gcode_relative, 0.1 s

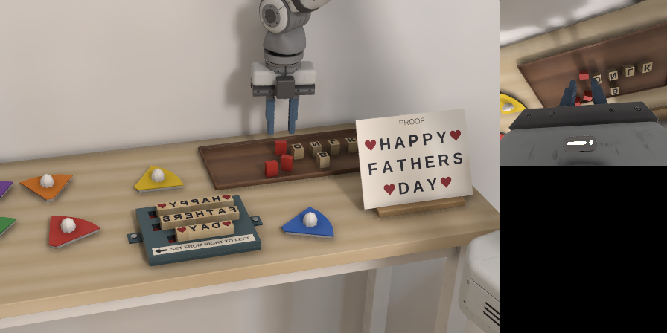R 647 203 66, 1 0 -100, -39 -92 0, 28. Base. Camera -492 886 743, 76 -41 -50, -47 -88 1

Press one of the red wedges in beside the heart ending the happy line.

G91 G1 X0.2 Y0.2 Z-4.2
